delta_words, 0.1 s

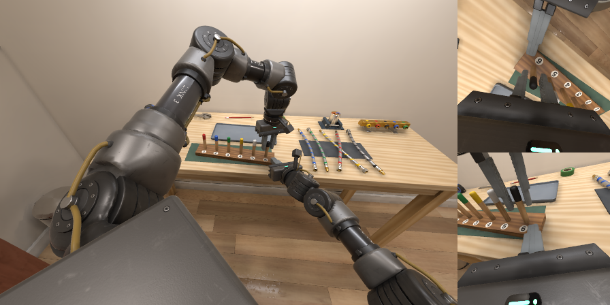R 187 502 537, -20 33 92, 98 0 21, 0. L 162 457 577, 0 100 0, -96 0 -27, 25. Camera 535, 0 65 76, 100 0 0

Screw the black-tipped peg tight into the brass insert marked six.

R right 1 down 7 tipnear 1 L right 1 down 2 away 1 ccw 26 close 2
